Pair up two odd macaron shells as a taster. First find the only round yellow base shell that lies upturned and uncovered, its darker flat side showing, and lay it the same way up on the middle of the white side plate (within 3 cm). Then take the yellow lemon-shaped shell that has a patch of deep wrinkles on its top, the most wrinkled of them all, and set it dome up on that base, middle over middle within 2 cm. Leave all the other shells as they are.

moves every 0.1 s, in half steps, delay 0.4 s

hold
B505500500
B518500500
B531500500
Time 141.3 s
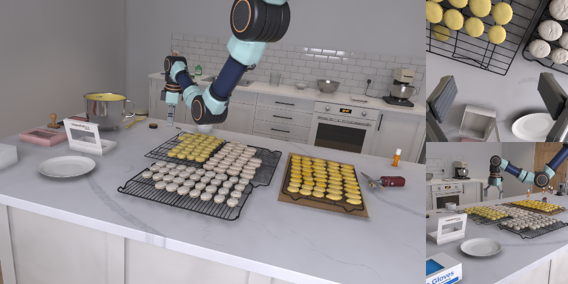C519 R462595586496600504507504400096e501563522

B534500500
B526500500
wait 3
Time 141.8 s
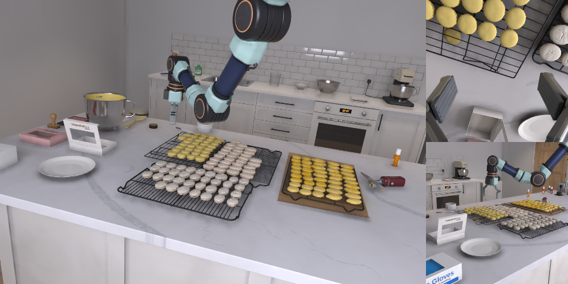C519 R464595595496600504507504400096e503563529

hold
hold
hold
R513494525500496496494
R530486552501490490488
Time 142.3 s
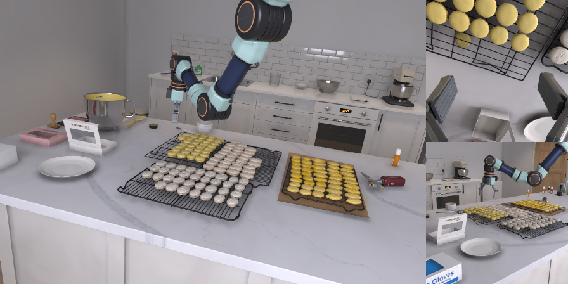C519 R466595599496600504507504400096e504563535

R543480572500486486500
R553478577501484483490
R559476583501484483500
R566476582504484483493
R566476579504484483500
R570478574504484483493
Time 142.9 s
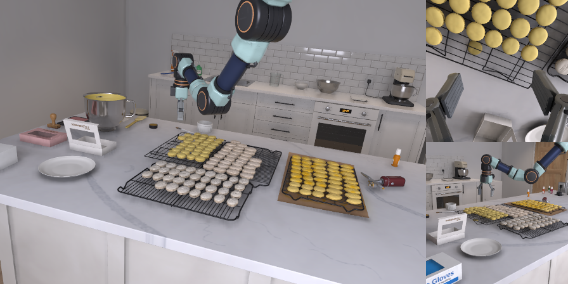C519 R471592608502600503513503401084e504558542

R572478573505484482500
R577478570505484482493
R579478569507486484500
R580480563508486486493
R571482552506488487500
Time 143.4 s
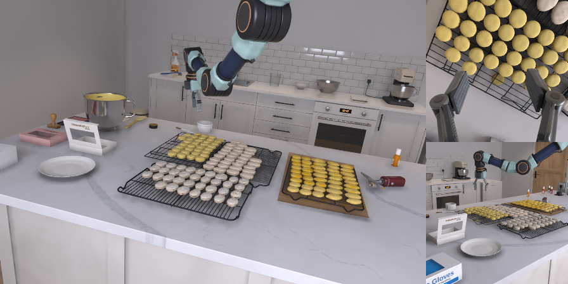C519 R489586630516599506528501404067e506544556

R557484542505490490500
R532490525503494493500
hold
R500500500
hold
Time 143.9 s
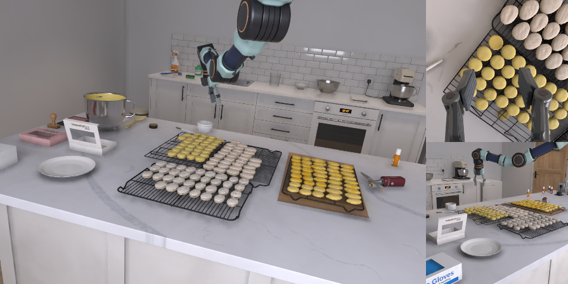C519 R510581647529595513541500409054e512533566

hold
hold
R500504500
R500512500e502514499
R500526500e500530500
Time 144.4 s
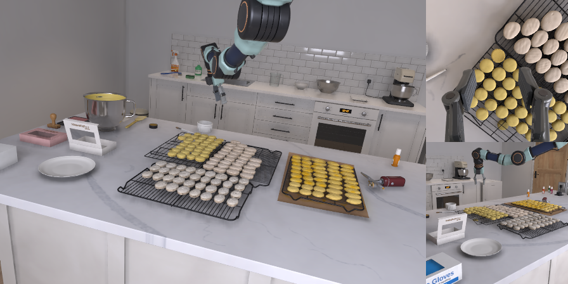C519 R514580650531594515543500410054e513531567

R500538500e500542500
R500548500e500546500
R500556500e501548497
R500556500e501548497
R500548500e501548497
R500544500e502546499
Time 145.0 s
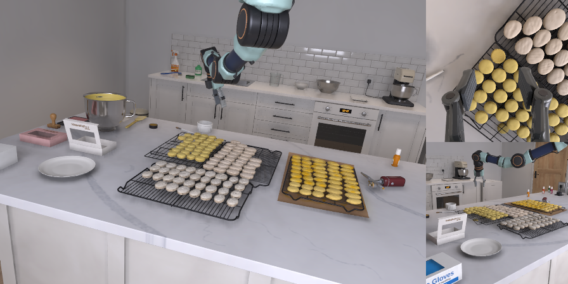C519 R514585650531594515543500410054e513537567

R500542500e500544500
R500544500e500544500
R500542500e500544500
R500544500e500544500
R500542500e500544500
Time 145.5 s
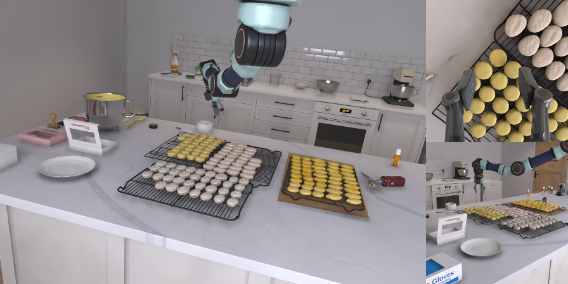C519 R514599650531594515543500410054e513549567

R500540500e500544500
R500532500e500542500
R500522500e500532500
hold
hold
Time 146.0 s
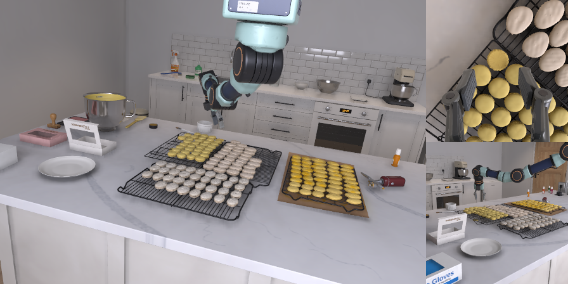C519 R514611650531594514543500410054e513561567

hold
hold
R500502500
R501506502
R510518505
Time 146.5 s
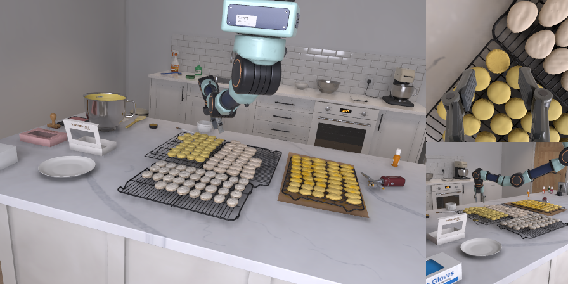C519 R514616650531594515543500410054e513568567

R519532507
R519540507
R513542506
R509532504
R507522503503502501500
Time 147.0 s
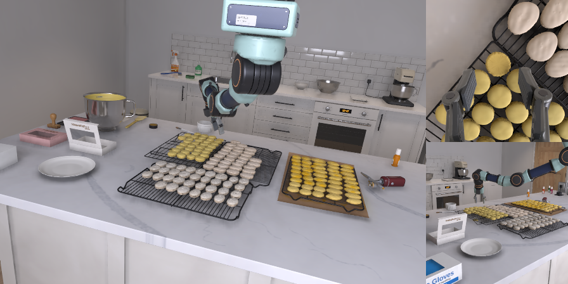C519 R515618650531594514543500410054e513567567

R502516503
R501512502500500500500
R500506500
R500502500
hold
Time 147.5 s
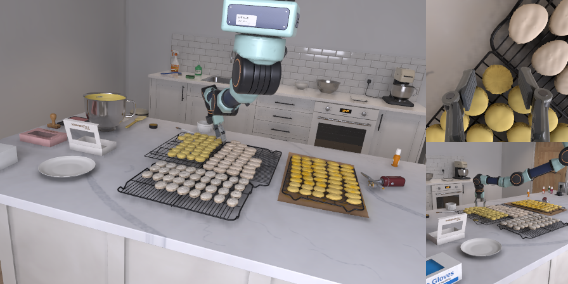C519 R518627651531594515542500409054e515566568

hold
R500500500500500500483
hold
hold
hold
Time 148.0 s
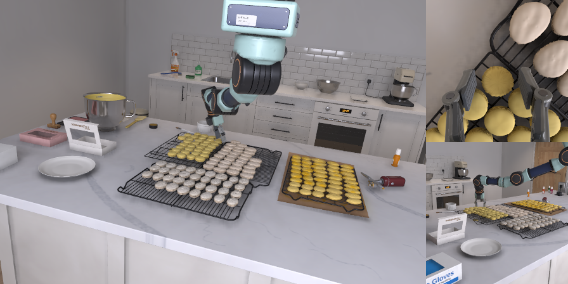C519 R518628652531594515543500410054e515565568

hold
hold
R500496500
R500480500
R500460500
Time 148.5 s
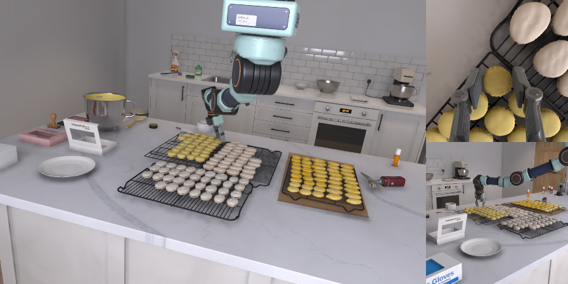C519 R518628652531594515543500410039e515565568

R500448500
R500450500
R500468500
hold
R502500499
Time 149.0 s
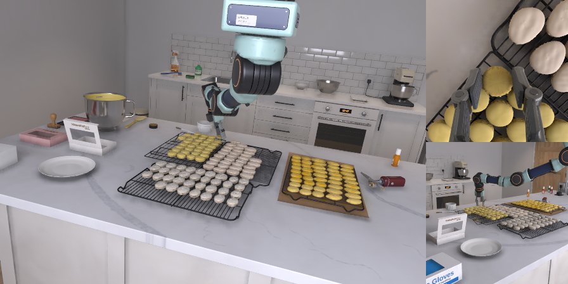C519 R518622652531594515543500410039e515566568

hold
R495500496500498500500
R475496483500490500500
R453494466500480500500
R434492452498470501500
R422492443498464501500
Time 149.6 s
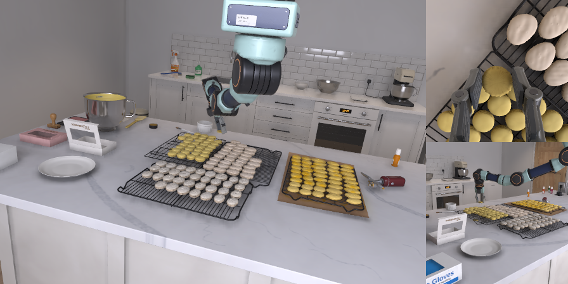C519 R519617652531594515543500410039e515566568

R414494438498462501500
R417498439499462498500
R414500438499462498500
R413502437498462501500
R413502437498462501500
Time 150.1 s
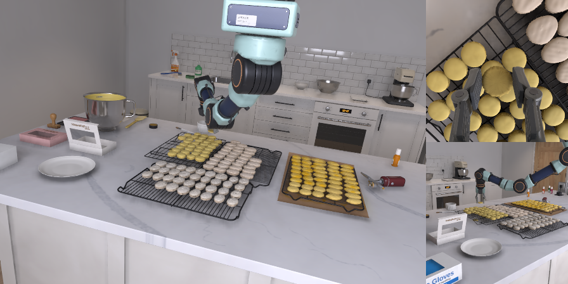C519 R505615642526594521561501421039e510579559

R417502439497462499500
R415500440497462499500
R411500438498462501500
R414502438498462501500
R416502437498462501500
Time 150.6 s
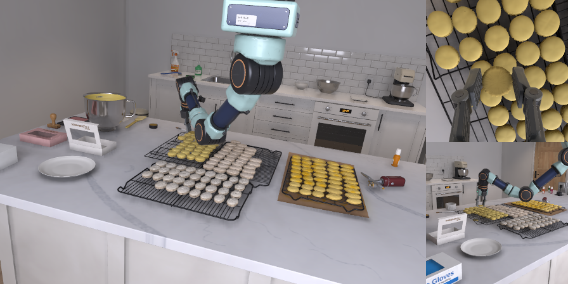C519 R484614627519594528583500444039e503590546

R414500438500462500500
R413500437500462500500
R416500437498462501500
R416500437498462501500
R414500438501462502500
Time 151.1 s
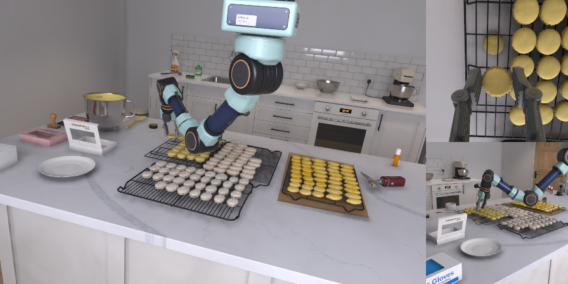C519 R459614609507594532598500479039e496594536

R415500440501462502500
R416502437498462501500
R416500437498462501500
R416500437501462502500
R413498437501462502500
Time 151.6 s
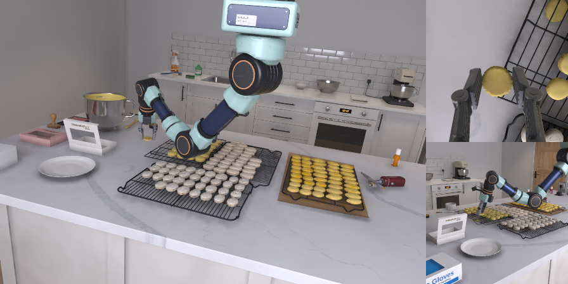C519 R435614592496594533599500514039e488595528

R417500439499462503500
R417500439499462503500
R416502437501462502500
R414504438501462502500
R418508441499462503500
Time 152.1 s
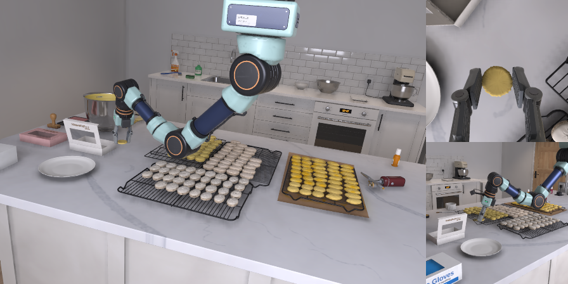C519 R412614576484594530588499548039e480593521

R425508445499466503500
R438508454500472504500
R453508463500478504500
R477504482
hold
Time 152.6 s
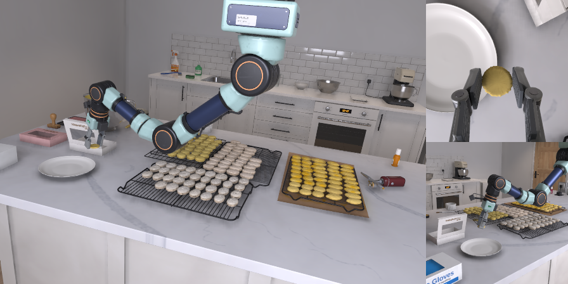C519 R389616559474594523565499576039e470586516

R499500503500500500500
hold
hold
R487514487
R472530475
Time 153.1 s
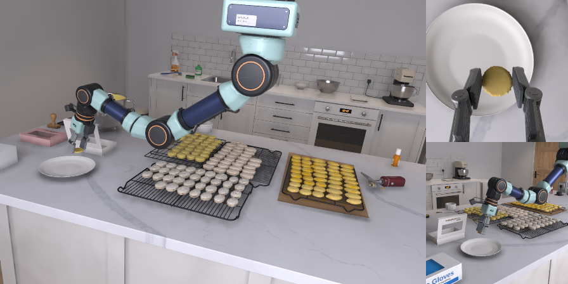C519 R379617551470593519553500585039e466583514

R465546470
R470556479
R480554487
R489540493
R496526500
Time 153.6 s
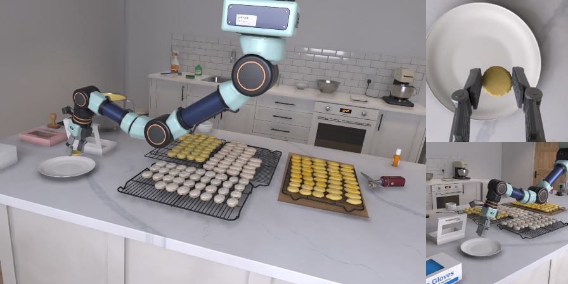C519 R376621549470594519553500585039e464581513

R500518500
R500508500
R500504500
hold
hold
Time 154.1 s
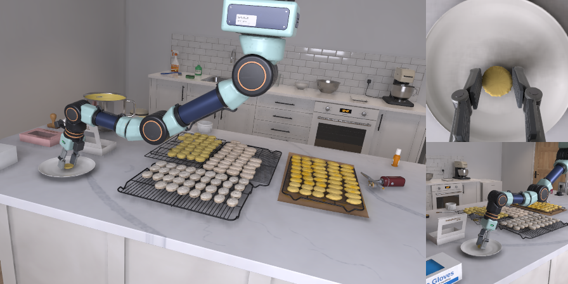C519 R371633546470594519553500585039e461578512

R500500500500500500519
hold
hold
hold
hold
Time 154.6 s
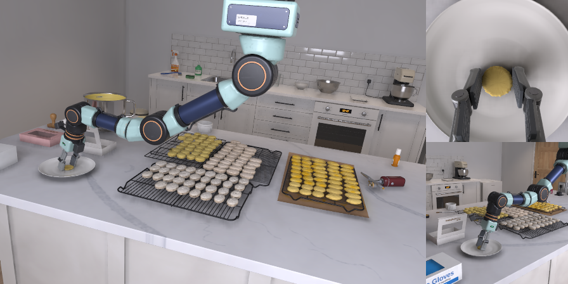C519 R371634546470593519553500585039e462578512

hold
R501488502
R501466502
R512448516
R529440538499502498500
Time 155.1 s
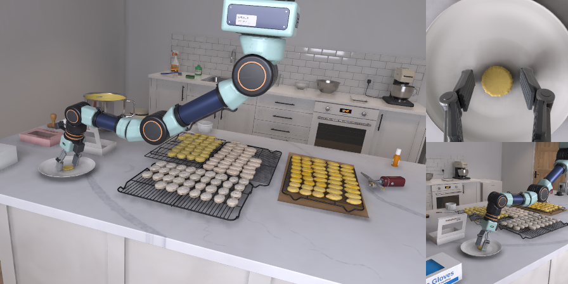C519 R371634546470593519553500585058e462578512

R550444561499504498500
R563452569499504498500
R574466572499504498500
R577476574499506498500
R580486575501506497500
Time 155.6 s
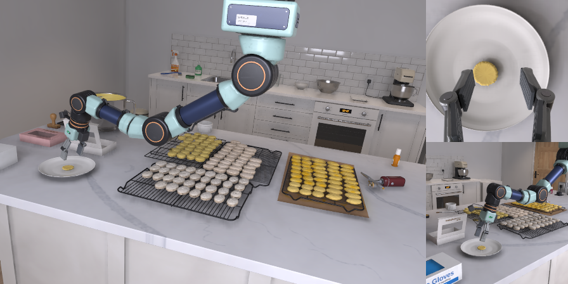C519 R376622551470593519553500585058e463580513

R582494574501506497500
R585498574499506498500
R585500574499506498500
R585500572
R588502568501504497500
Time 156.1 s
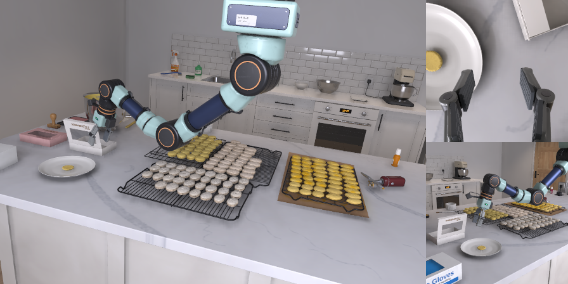C519 R396614570471594520557500582058e473587522

R588502565501506497500
R591502566499506498500
R592500563499506498500
R595500561501506497500
R596502555502506499500
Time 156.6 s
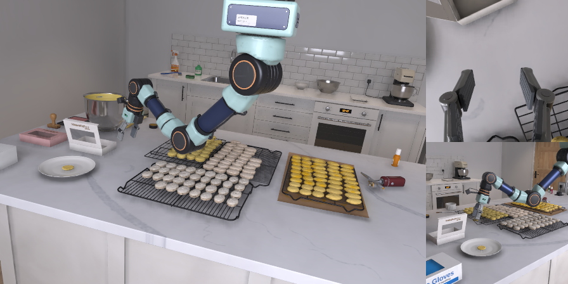C519 R419614589473594521560500580058e485592530

R598500554500506500500
R597500550499506498500
R599500549
R599502544501506497500
R599500541
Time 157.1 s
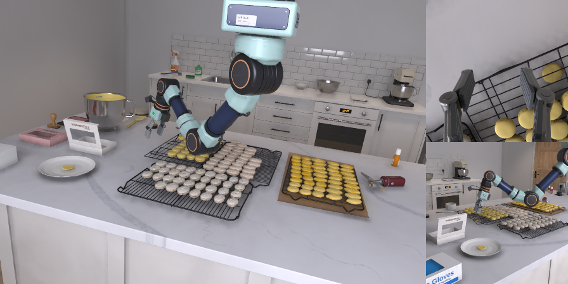C519 R445614605474594522565500576058e497595536

R600500539500506500500
R603500537500506500500
R605500531499506498500
R605500528501506497500
R604502527
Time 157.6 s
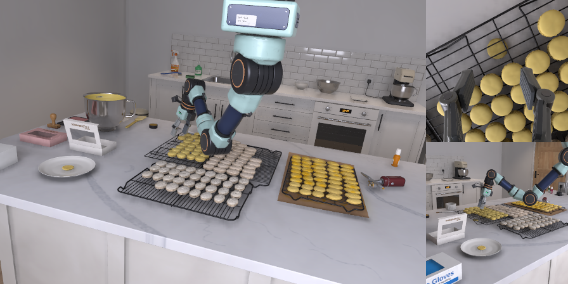C519 R472614617475594523568500573058e509596541

R605502524500504500500
R607500523500506500500
R609500519499506498500
R610500513501506497500
R606500511502506499500
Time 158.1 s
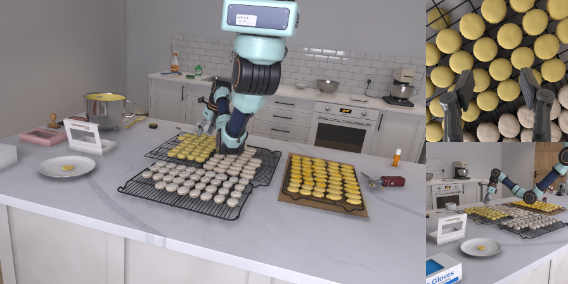C519 R501615625476594524571500570058e522596544

R607500508500506500500
R610498506499506498500
R610500502501506497500
R608500498502506499500
R607500494
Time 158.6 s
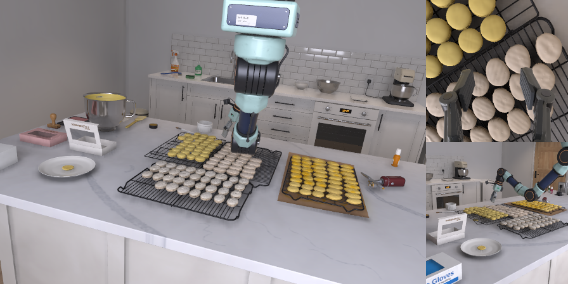C519 R530615629477594525575501567058e535595547

R609500493499504498500
R610500490499506498500
R607500487502506499500
R607500482502506499500
R608500477499506498500
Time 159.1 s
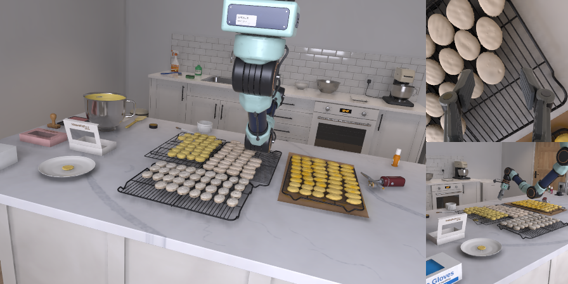C519 R560615628478594526578501563058e549592547

R607500475499506498500
R607500471502506499500
R605500467502506499500
R602504464500506500500
R600506463499506498500
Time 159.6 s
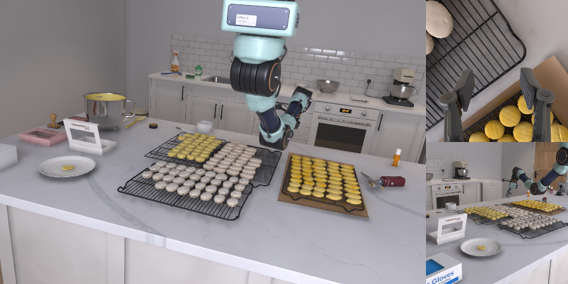C519 R590615623480594527581501559058e563587546

R596510461501506497500
R584512464502506499500
R565510468
R541508479499502498500
R518504491
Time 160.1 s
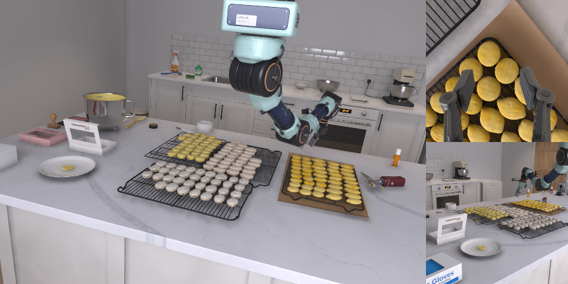C519 R618616613481594528584500555058e577581543

hold
R498500501
hold
R504504510
R512512526
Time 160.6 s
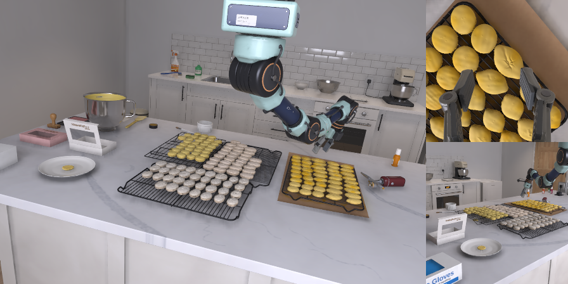C519 R630618607482594529585500553058e585576540

R513524532
R508542524
R500548512
R499536506
R499522503
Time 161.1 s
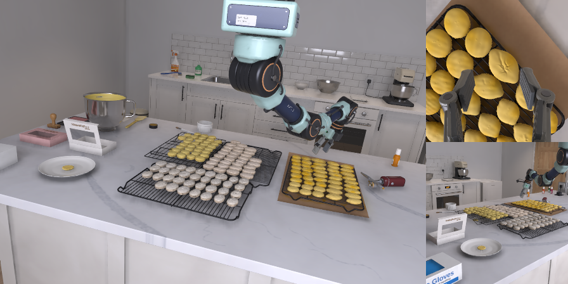C519 R632620611482594529585500553058e586573541

R501516502
R500512500
hold
R500502500
hold
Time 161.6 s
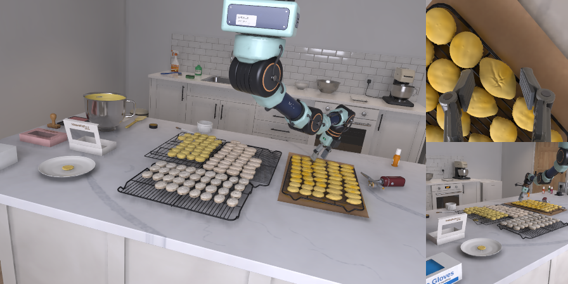C519 R632629613482594529585500553058e587569544

hold
R500500500500498500486
hold
R500498500500500500500
R500500500
R500498500
